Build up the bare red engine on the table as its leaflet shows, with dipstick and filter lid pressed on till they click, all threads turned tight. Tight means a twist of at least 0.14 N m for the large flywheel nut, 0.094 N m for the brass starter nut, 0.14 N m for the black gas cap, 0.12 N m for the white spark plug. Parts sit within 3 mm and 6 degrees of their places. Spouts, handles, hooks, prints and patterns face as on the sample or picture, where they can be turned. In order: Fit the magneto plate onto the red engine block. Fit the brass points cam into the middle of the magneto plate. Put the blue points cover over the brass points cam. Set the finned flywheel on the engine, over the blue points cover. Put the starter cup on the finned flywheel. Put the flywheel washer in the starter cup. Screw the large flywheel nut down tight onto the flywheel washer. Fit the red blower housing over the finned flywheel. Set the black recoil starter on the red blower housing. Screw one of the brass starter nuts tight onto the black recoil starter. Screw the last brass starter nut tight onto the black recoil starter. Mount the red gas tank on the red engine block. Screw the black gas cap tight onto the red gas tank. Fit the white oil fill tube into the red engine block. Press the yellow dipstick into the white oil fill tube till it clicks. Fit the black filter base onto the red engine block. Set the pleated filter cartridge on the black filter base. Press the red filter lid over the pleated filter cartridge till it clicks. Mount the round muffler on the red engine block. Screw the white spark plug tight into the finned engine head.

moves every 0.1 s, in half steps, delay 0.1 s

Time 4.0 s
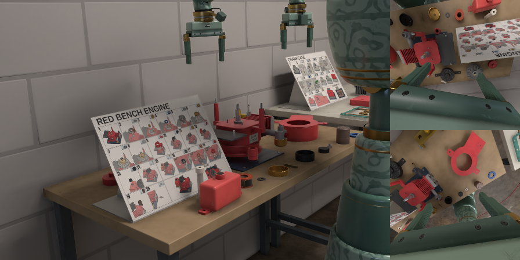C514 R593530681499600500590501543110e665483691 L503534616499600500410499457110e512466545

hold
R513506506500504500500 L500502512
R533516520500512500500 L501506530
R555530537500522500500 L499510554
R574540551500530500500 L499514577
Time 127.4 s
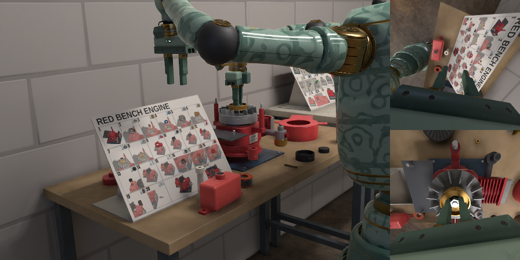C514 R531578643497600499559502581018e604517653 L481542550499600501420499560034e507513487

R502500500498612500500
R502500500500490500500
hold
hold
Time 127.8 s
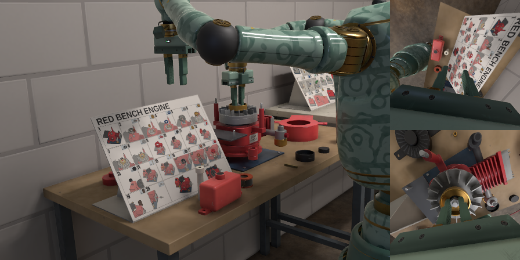C514 R531578643498600499580502560018e604514652 L481543550499600501420499560034e507513487

hold
hold
R500498500500516500500
R500500500500534500500
R500498500500546500500
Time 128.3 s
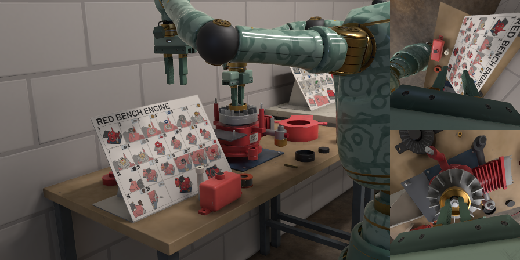C514 R531578643498600500581502559018e604514652 L481542550499600501420499560034e507513487

R500498500500544500500
R502498500500530502500
hold
hold
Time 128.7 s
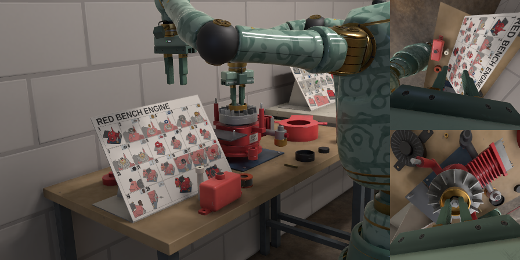C514 R531578643498600500593502536019e603513651 L481542550499600501420499560034e507513487

R500498500498504500510
R500498500498504500508
hold
R502500500
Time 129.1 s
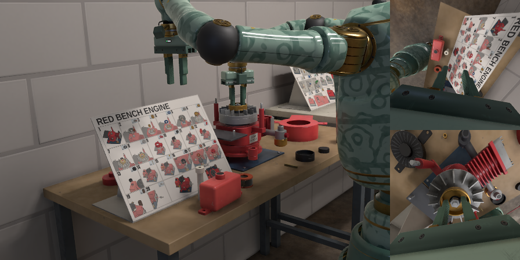C514 R531578643498600500594502534029e603513651 L481542550499600501420499560034e507513487

R502496500500500500500
R502478500500496500500
R503462504500492500503e504472497
R515460516500482500500e518472511
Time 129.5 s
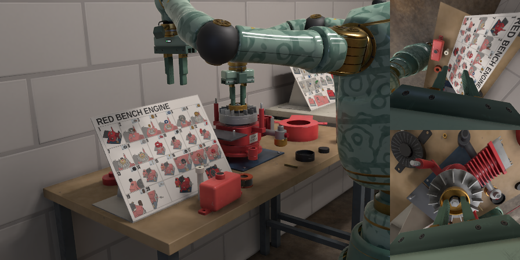C514 R531576643498600500594502535027e604512651 L481542550499600501420499560034e507513487

R531466532500470500517e529486530
R553484553500456500500e550498551
R567500571500444500515
R577510581500438498500
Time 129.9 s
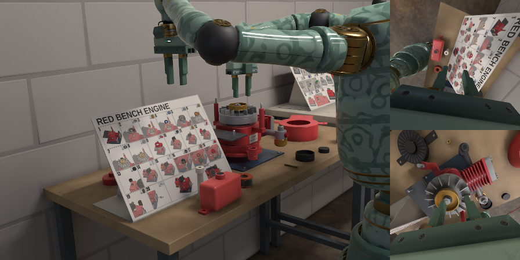C514 R537569650497600499584503554044e611508658 L481542550499600501420499560034e507513487

R580516585500434498516
R580526585500432498500
R582532585502432498515
R580536585502432498500
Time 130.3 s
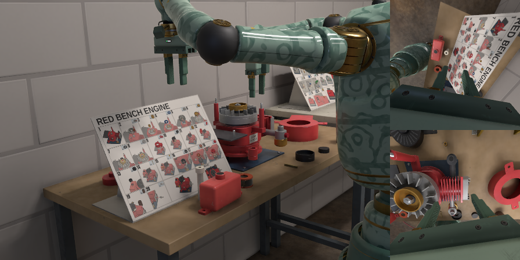C514 R554573668498600499548502588075e627514670 L481542550499600501420499560034e507513487

R579538583500432498515
R579540583500432500500
R577538583502432500505
R578538585502432500500
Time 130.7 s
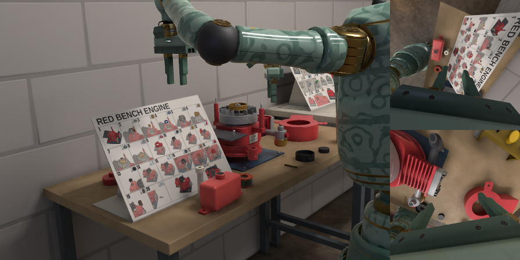C514 R571581687498600499499501600105e644523677 L481542550499600501420499560034e507513487

R577538583502432498500
R579538583502432498500
R577538583502432500500
R577538583502432500500
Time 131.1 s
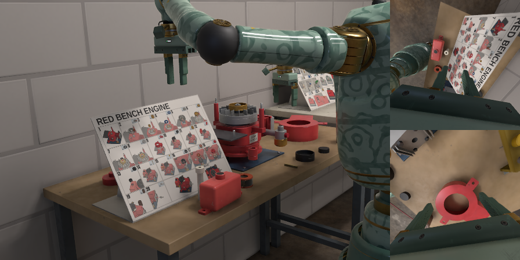C514 R588590706500600499450500587110e655531679 L481542550499600501420499560034e507513487

R577538581502432500500e524518498
R565538571502440500500e514516498
R551536557502450502500e504516499
R531534534500462500500e497518496
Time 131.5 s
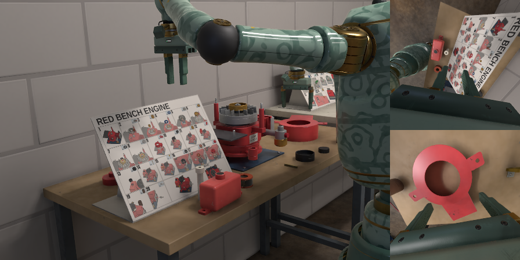C514 R604599723499600500415499553110e661535678 L481542550499600501420499560034e507513487

R513528516502476500500
R503518504502488500500
R500506500
hold
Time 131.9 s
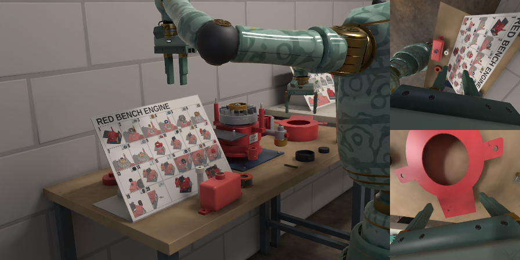C514 R608605728499600501406499535110e660538678 L481542550499600501420499560034e507513487

hold
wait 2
R500498498
hold
R500498498
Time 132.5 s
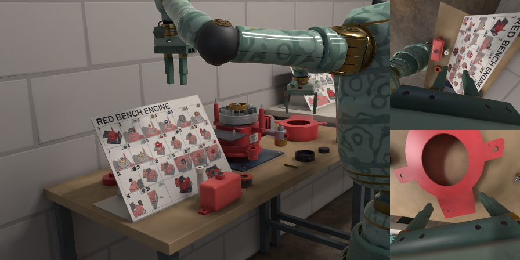C514 R608605728499600501406499535110e660539678 L481542550499600501420499560034e507513487

hold
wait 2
R500520500498498502500
R500544498498496502500
R500558498
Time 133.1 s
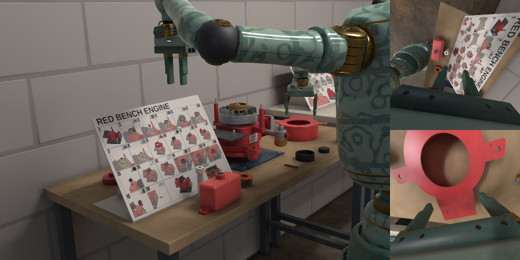C514 R608608728498600500406498534110e659539677 L481542550499600501420499560034e507513487

R500558500500498500500
R500546500
R500528500
hold
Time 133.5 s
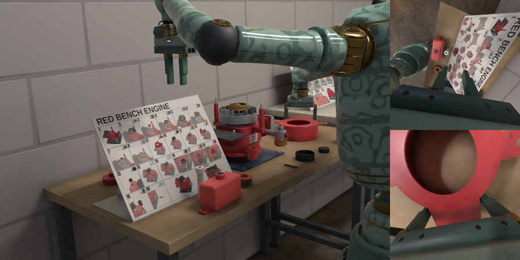C514 R608619728498600500406499533110e655545676 L481542550499600501420499560034e507513487

R502502500500500500460
R502498500500500500460
R500498500500500500460
R500498500500500500490
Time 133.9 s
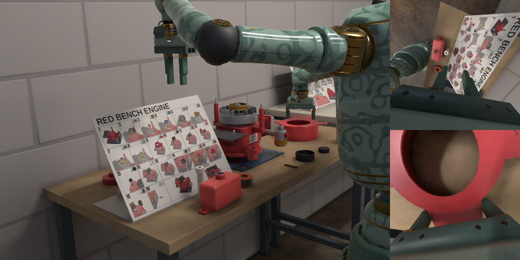C514 R608620728498600500406499533096e654546675 L481542550499600501420499560034e507513487

R500496500500500500490
R500482500500502500490
R500460500
R500428498500504502500
R499398496500508502500
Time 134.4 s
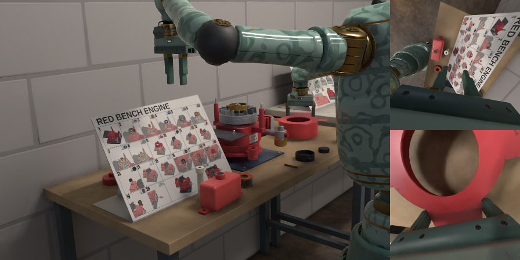C514 R608615728499600500406499534096e656544676 L481542550499600501420499560034e507513487

R495382493498510500500e526446510
R485380484498510500500e516444510
R469390466498512500500e507450507
R454400448498512500500e499456504
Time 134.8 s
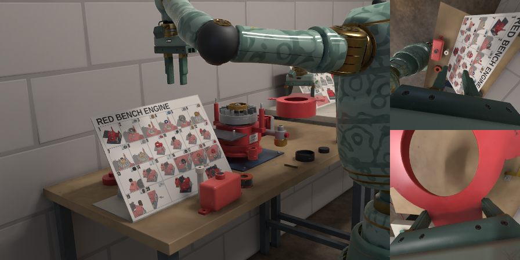C514 R606591726498600501409498541096e662534678 L481542550499600501420499560034e507513487

R441416432498510500500e486462502
R429430422498510500500e476466500
R427440418498510500500e465470499
R425444416498510500500e459470496
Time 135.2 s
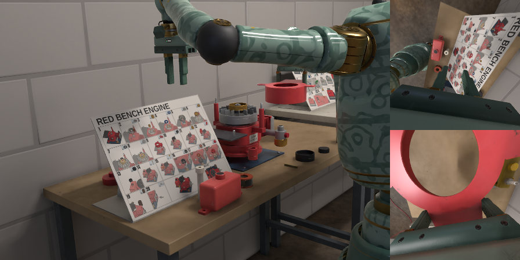C514 R593575711499600501413499549096e660526679 L481542550499600501420499560034e507513487

R422444415498510502500e451466495
R422444415498510502500e444466492
R424450414498510500500e441466487
R424454412498510500500e434464482
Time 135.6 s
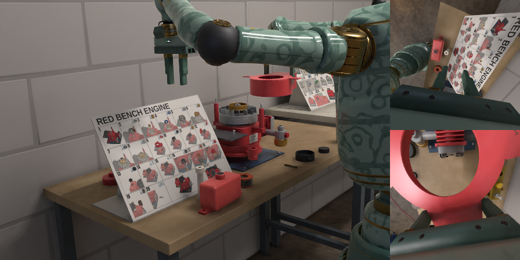C514 R576564693499600500417499556096e649519678 L481542550499600501420499560034e507513487

R424460412498510502500e432468478
R422466413498510502500e429472472
R422468413498510502500e426472467
R424472414498510502500e423476461
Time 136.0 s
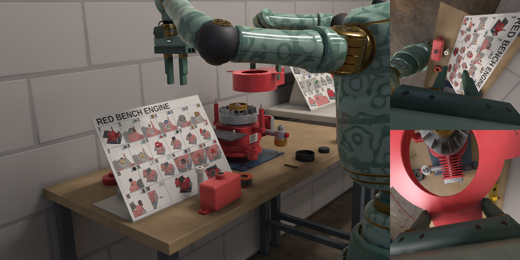C514 R560557674499600500422499563096e634512673 L481542550499600501420499560034e507513487

R436482427500508502500e436486463
R449496441500506502500e448492467
R468524462498506502500
R483552480498506502500
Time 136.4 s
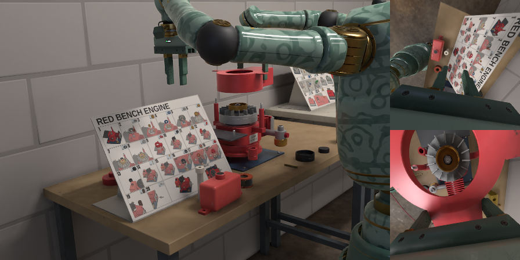C514 R546556659499600500426499568096e620508665 L481542550499600501420499560034e507513487

R495578493
R500590498
R504576499
R504550499
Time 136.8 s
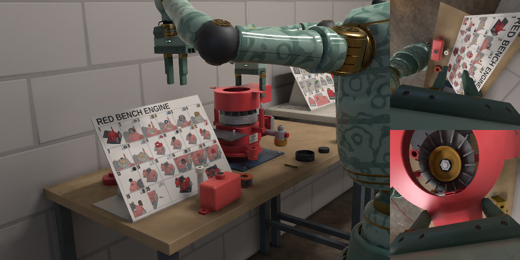C514 R544573658499600500428499570096e617517665 L481543550499600501420499560034e507513487

R504522501
R502504500
hold
hold
R502496500
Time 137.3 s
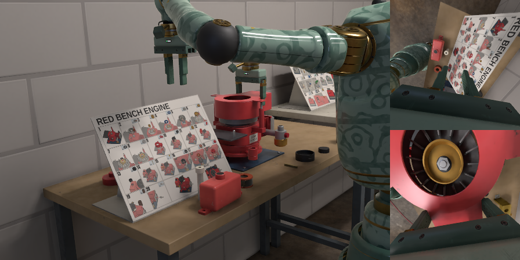C514 R545579658499600500428499569096e618522665 L481542550499600501420499560034e507513487

R502498500498500500500
R502500500496498501500
R502502498
R502504500
R502506500500500500500
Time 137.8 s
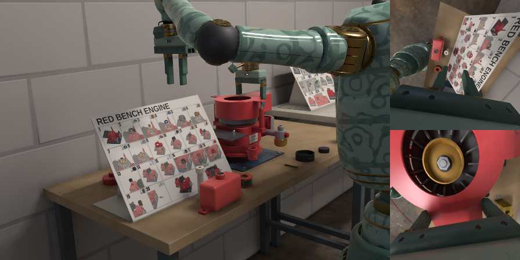C514 R545580658499600498427500569096e618523665 L481542550499600501420499560034e507513487

R502506500
R500506498
R500506498
R502506498
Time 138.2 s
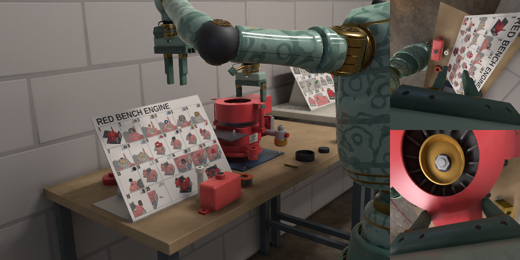C514 R545582658499600499427500569096e617524665 L481542550499600501420499560034e507513487

R502506498
R502506500
R500506500
R500506500
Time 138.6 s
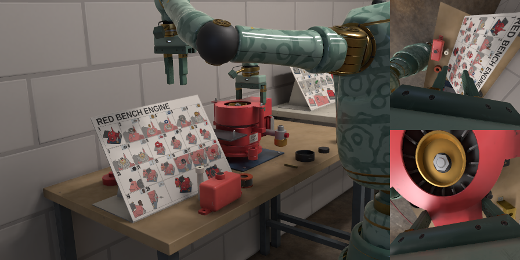C514 R545584658499600499427500569096e617526665 L481542550499600501420499560034e507513487

R502506498
R502506498
R500496500
R502496500
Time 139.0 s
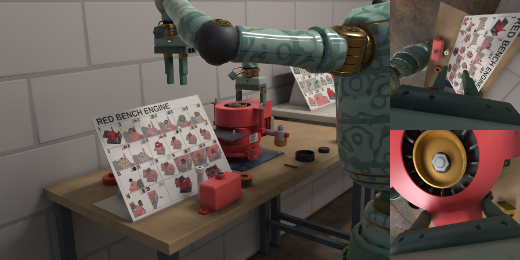C514 R545586658499600499427500569096e617526665 L481542550499600501420499560034e507513487

hold
hold
hold
hold
R502498498500500500510
